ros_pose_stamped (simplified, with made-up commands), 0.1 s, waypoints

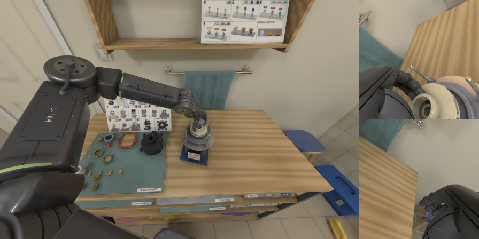R 418 -385 383, 0 0 -100, 100 0 0, 81, tips 13 -10 103, 18 89 104, 3 90 105, -11 90 102, -24 88 86. L 536 62 209, -2 1 -100, -89 46 2, 43, tips 13 -11 104, 20 -67 105, 6 -67 105, -8 -34 56, -18 -33 50. Base. Head 18 42. Camera 132 24 611, 71 23 -67, 31 -95 0
right_pose: {position: {x: 0.4183, y: -0.3853, z: 0.3825}, orientation: {x: -0.707, y: -0.707, z: 0.000, w: 0.001}}
right_gripper: {position: 0.0806}
right_thumb: {thumb_x: 0.0125, thumb_y: -0.0104, thumb_z: 0.1033}
right_index: {index_x: 0.0178, index_y: 0.0890, index_z: 0.1043}
right_middle: {middle_x: 0.0033, middle_y: 0.0896, middle_z: 0.1053}
right_ring: {ring_x: -0.0105, ring_y: 0.0899, ring_z: 0.1022}
right_little: {little_x: -0.0237, little_y: 0.0878, little_z: 0.0858}
left_pose: {position: {x: 0.5358, y: 0.0615, z: 0.2093}, orientation: {x: 0.522, y: -0.853, z: -0.008, w: 0.004}}
left_gripper: {position: 0.0430}
left_thumb: {thumb_x: 0.0129, thumb_y: -0.0115, thumb_z: 0.1044}
left_index: {index_x: 0.0197, index_y: -0.0668, index_z: 0.1053}
left_middle: {middle_x: 0.0058, middle_y: -0.0672, middle_z: 0.1051}
left_ring: {ring_x: -0.0084, ring_y: -0.0339, ring_z: 0.0556}
left_little: {little_x: -0.0182, little_y: -0.0333, little_z: 0.0501}
base: {forward: 0.0000, left: 0.0000, turn_left: 0.000}
head: {pan: 0.313, tilt: 0.731}

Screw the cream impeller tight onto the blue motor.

right_pose: {position: {x: 0.4185, y: -0.3845, z: 0.3829}, orientation: {x: -0.707, y: -0.707, z: 0.000, w: 0.001}}
left_pose: {position: {x: 0.5383, y: 0.0603, z: 0.2104}, orientation: {x: 0.745, y: -0.667, z: -0.001, w: -0.001}}
left_gripper: {position: 0.0440}
left_thumb: {thumb_x: 0.0126, thumb_y: -0.0109, thumb_z: 0.1044}
left_index: {index_x: 0.0200, index_y: -0.0668, index_z: 0.1055}
left_middle: {middle_x: 0.0057, middle_y: -0.0665, middle_z: 0.1051}
left_little: {little_x: -0.0181, little_y: -0.0334, little_z: 0.0502}
base: {forward: 0.0004, left: 0.0002, turn_left: -0.001}
head: {pan: 0.308, tilt: 0.734}
